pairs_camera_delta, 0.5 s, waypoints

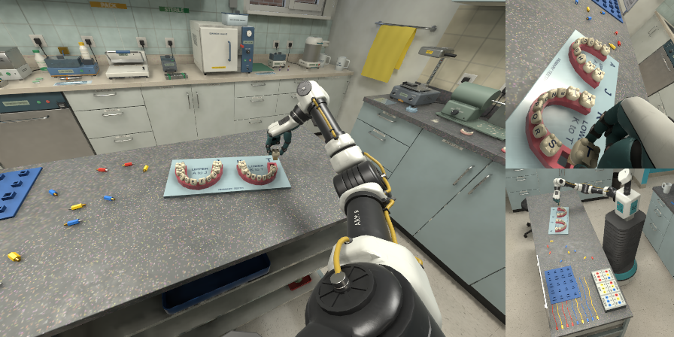R 86 -62 729, -6 77 63, -100 -1 -9, 13, tips 15 28 124, 16 67 125, 7 45 63, -10 42 56, -22 42 51. Base. Head -46 35. Camera 1385, 6 -77 -63

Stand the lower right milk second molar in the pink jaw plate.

position x=-6 y=+14 z=+12 grip=-13 thumb thumb_x=+1 thumb_y=+15 thumb_z=-4 index index_x=+2 index_y=-14 index_z=-4 middle middle_x=+0 middle_y=+0 middle_z=+0 ring ring_x=+0 ring_y=+0 ring_z=+0 little little_x=+1 little_y=-1 little_z=+0
